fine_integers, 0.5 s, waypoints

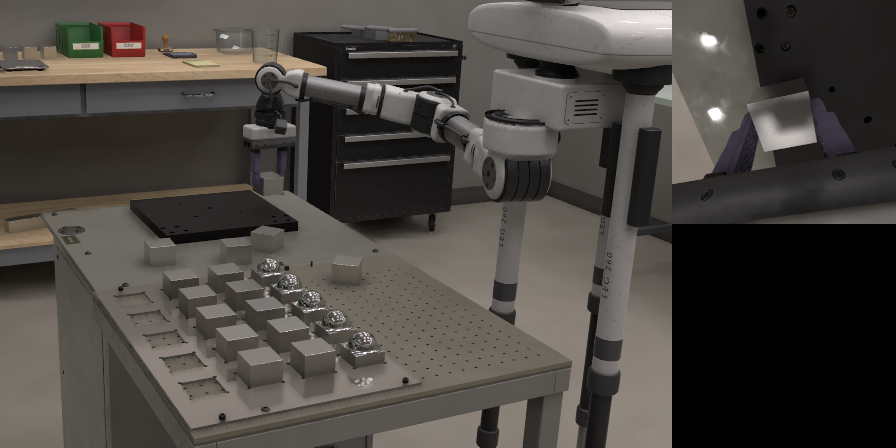R 496 -556 95, 1 1 -100, 99 12 1, 51. Base. Camera 1306 1357 619, -44 -85 -29, -89 45 4
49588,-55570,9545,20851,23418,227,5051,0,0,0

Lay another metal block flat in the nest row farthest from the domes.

64100,-41982,10248,21040,22756,140,4149,1,-5,-4
